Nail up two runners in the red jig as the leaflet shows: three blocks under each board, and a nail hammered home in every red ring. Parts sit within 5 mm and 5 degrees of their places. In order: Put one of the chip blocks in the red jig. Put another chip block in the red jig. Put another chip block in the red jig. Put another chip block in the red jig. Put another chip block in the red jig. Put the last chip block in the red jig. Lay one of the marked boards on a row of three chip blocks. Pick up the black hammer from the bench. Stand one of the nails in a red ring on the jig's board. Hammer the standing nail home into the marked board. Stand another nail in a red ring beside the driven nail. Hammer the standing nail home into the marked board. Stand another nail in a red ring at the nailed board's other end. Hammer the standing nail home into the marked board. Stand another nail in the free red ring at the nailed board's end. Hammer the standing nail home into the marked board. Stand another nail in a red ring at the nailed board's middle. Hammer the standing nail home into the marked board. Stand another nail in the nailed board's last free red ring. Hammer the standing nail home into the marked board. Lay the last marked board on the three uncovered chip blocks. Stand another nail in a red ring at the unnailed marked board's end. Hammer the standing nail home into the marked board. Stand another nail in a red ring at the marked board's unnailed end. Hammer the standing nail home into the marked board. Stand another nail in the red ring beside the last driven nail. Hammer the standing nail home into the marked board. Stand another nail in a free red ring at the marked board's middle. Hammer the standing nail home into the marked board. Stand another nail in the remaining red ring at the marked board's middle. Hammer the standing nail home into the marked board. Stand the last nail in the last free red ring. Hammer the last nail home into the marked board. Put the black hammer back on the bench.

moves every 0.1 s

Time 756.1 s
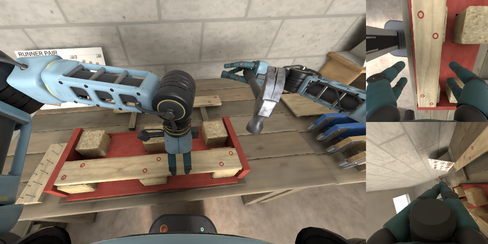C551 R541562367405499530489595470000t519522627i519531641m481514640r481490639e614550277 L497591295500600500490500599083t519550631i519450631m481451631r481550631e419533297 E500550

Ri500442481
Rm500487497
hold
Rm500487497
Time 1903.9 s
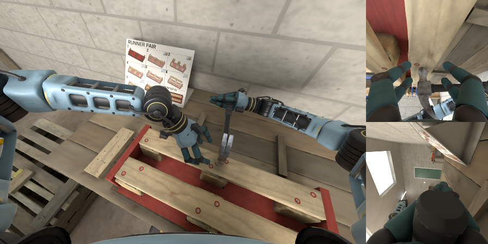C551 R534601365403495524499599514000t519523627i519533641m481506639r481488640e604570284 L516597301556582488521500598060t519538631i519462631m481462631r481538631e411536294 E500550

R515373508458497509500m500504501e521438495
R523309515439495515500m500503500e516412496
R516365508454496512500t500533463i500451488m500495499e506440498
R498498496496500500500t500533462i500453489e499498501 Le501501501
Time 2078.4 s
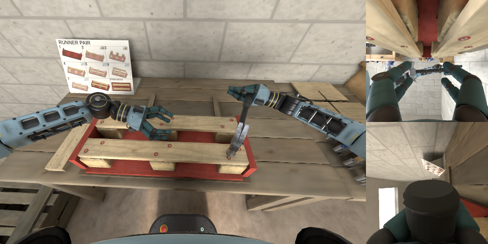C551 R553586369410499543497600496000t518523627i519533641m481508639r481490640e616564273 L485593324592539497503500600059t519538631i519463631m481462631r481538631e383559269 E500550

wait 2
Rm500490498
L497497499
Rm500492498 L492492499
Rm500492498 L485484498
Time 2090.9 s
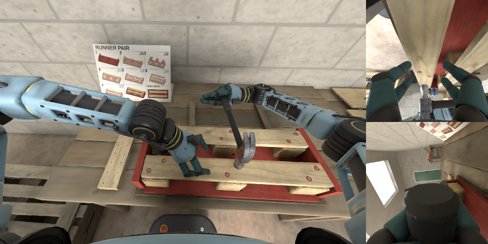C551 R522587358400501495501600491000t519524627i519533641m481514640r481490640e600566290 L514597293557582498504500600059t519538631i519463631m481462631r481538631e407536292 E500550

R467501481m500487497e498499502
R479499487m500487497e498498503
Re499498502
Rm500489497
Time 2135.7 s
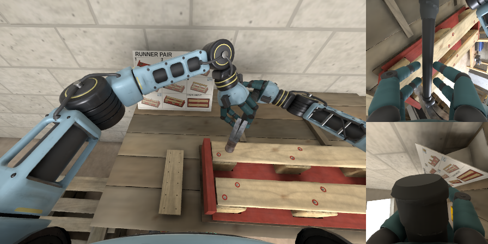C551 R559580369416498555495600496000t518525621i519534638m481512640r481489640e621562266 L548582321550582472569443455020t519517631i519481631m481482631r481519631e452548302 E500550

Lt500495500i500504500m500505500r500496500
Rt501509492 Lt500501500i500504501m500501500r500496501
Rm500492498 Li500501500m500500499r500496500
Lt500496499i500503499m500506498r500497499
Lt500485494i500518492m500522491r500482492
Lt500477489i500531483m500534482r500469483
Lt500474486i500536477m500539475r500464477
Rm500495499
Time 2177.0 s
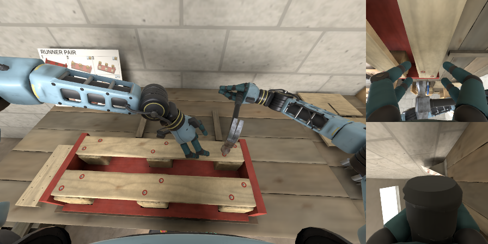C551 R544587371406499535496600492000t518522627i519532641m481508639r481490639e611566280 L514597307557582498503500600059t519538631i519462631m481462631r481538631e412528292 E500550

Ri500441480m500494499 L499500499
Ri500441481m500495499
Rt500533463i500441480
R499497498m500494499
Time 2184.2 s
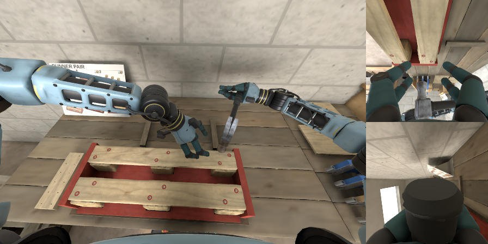C551 R544587371406500535497600492000t518523627i519533641m481508639r481489640e611565279 L515597307557582498503500600059t519538631i519462631m481462631r481538631e412529292 E500550

hold
hold
Rt501532463 L497499499502502498500t500497500i500504500m500504499r500496500
Rm500490498 L494500500505504496500t500488499i500517498m500517497r500483498
L490501502509507493500t500495500i500507500m500507500r500493500
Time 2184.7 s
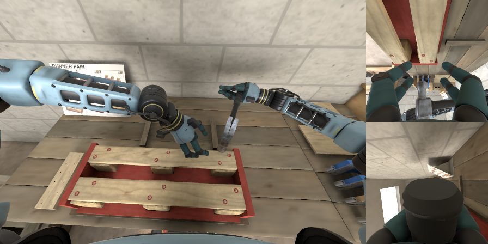C551 R544587371406500535497600492000t519523627i519533641m481509639r481489640e611565279 L514597308558581499505498600050t519533630i519467631m481467631r481533631e410529292 E500550

R498498498m500491498 L486502504513509490500t500485497i500521495m500521495r500479495
Rm500492498 L485502505515510488500t500503501i500495501m500495501r500505501
L484502506516511488500
Rm500491498 L484502506516511488500
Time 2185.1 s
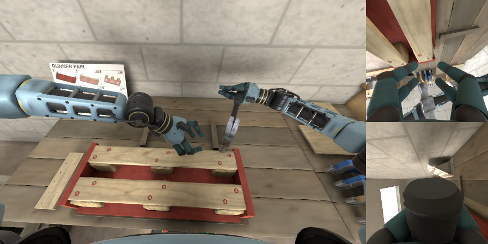C551 R544587371406500535497600492000t519523627i519533641m481512640r481489640e611565279 L510598310568573505515480597041t519530631i519472631m481473630r481528630e401535288 E500550

Rt500532463m500489498 L484503506517511488500
L484503505517511488500
L485503505516511488500
Rm500489498 L484503506516511488500
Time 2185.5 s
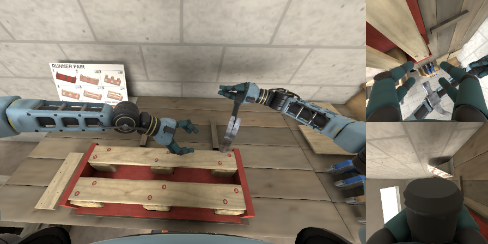C551 R544587371406500535497600492000t519523627i519533641m481514640r481489640e611565279 L505599312579561508523458588049t519533631i519467631m481468631r481533631e392545281 E500550

Rt499533463 L485503506516511488500
L484503507517511488500
L485503506517511487500
Rt500533463m500488497 L485502506517511487500
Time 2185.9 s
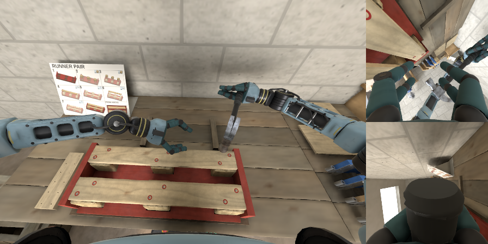C551 R544587371406500535497600492000t518523627i519532641m481514640r481489640e611565279 L500600315588548508527439574049t519533631i519467631m481468631r481533631e386557274 E500550

L485502506516511487500
Rm500488497 L485502506516511488500
R498498498m500486496 L485503506516511487500
R492500498496499501500m500486496 L486503507517511487500
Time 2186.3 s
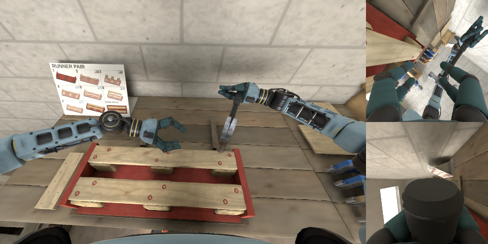C551 R544587371406500535497600492000t518523627i519532641m481510639r481489640e611565279 L495600317594534503526422557049t519533631i519467631m481468631r481533631e384567268 E500550

R483503497496498501500m500486496 L486503507517511487500
R468509497496496501500m500489497e487504514 L486502507517511487500
R455513497496495500500e482506518 L485502507517511487500
R445516496496493499500m500491498e476509522 L485502507516511488500
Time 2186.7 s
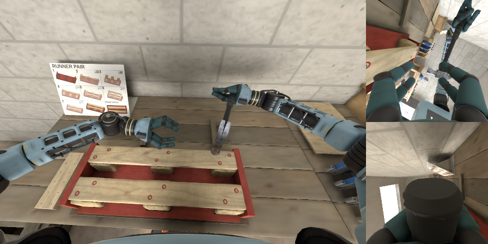C551 R537589371405499532497600492000t518523627i519532641m481507638r481489640e608567283 L490601320598521497521410539049t519533631i519467631m481468631r481533631e386574266 E500550

R442517496496493499500e472511523 L486503507516511488500
R441517495496493499500e469511523 L486503507516511488500
R442517495496493500500m500489497e466510522 L487502506517511488500
R442517495496493499500e463510521 L487502506517511488500
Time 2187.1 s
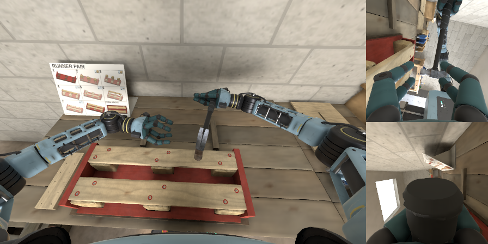C551 R514596369403500522498600493000t518523627i519532641m481509639r481489640e598571290 L485602323599507485509402515049t519533631i519467631m481468631r481533631e390580268 E500550

R445516495496494499500e462510520 L487502506516511488500
R461510496496496499500e472506514 L491502504510508492500
Re486502507 L496500501505504496500
L500499499
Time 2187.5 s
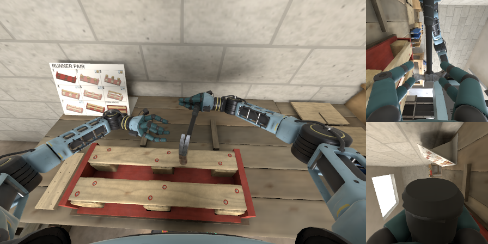C551 R500601368401501517499600494000t518523627i519532641m481508639r481489640e588575294 L481603324597499475499400500049t519533631i519467631m481468631r481533631e395583271 E500550

R501498498
Rm500490498
hold
Rm500492498
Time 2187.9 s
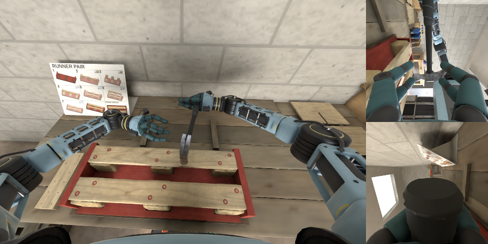C551 R500601368401501517499600494000t518523627i519532641m481511640r481489640e587575294 L481602324597500475499400500049t519533631i519467631m481468631r481533631e394583271 E500550

R500498498495500499500m500492498
L501499498
Rm500490498 L502498498
hold
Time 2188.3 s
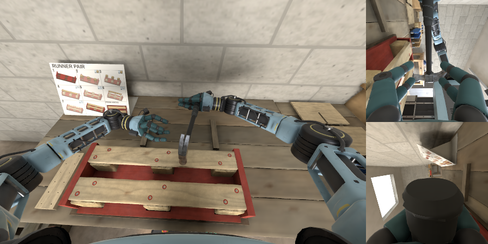C551 R500601368401501517500600494000t518523627i519532641m481512640r481489640e588575294 L481602324597500475500400500049t519533631i519467631m481468631r481533631e394583271 E500550

Rm500488497
hold
Rm500487497
Rt501533463
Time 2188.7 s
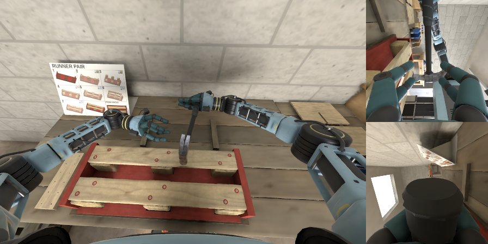C551 R500601368401501517500600494000t518523627i519532641m481511640r481489640e588575294 L482602324597500475500400500049t519533631i519467631m481468631r481533631e394583271 E500550

B500499497
Rm500488497 B501495488
B503488475
Rt500533463m500487497 B505482462
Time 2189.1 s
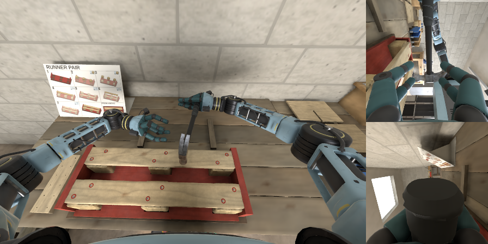C551 R500601368401501517500600494000t519523627i519532641m481510640r481489640e589575295 L482602325597499475499400500049t519533631i519467631m481468631r481533631e396583272 E500550

B505477450
B506472440
Rm500488497 B506468431
Rm500489498 B507465425
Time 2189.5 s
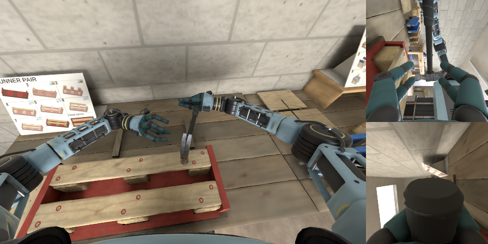C551 R500601368401501517500600494000t519523627i519532641m481511640r481489640e588575294 L482602324597499475499400500049t519533631i519467631m481468631r481533631e395583271 E500550

B507463422
R501498498496500498500m500489497 B507463421
Rm500489497 B507464423
Rm500488497 B507466427
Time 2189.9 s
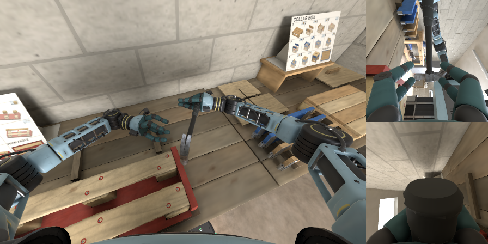C551 R499602368401501517500600494000t519523627i519532641m481511640r481489640e588574294 L482602324597500475500400500049t519533631i519467631m481468631r481533631e394583271 E500550

Rt499533463m500487497 B506469433
Rm500487497 B505473441
Rm500487497 B505478451
B504483463
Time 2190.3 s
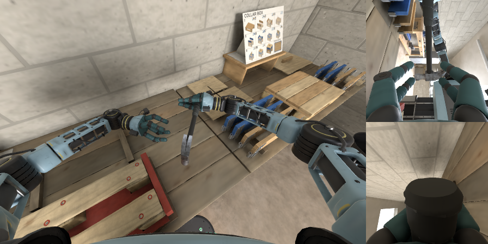C551 R499601368401502517501600494000t518523627i519532641m481510640r481489640e587574294 L481602324597500475500400500049t519533631i519467631m481468631r481533631e393583271 E500550

Rm500488497 B503489477
Rt500533463m500489497 B501495490
hold
Rm500489497
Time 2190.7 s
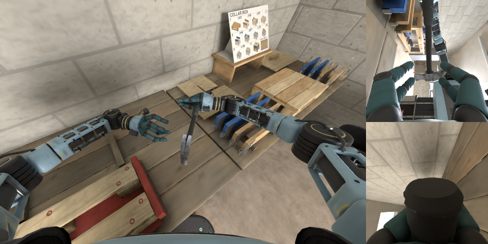C551 R499601368401502517501600494000t518523627i519532641m481509639r481489640e587574294 L481602324597500475500400500049t519533631i519467631m481468631r481533631e394583271 E500550

hold
R501498499495500500500
hold
hold
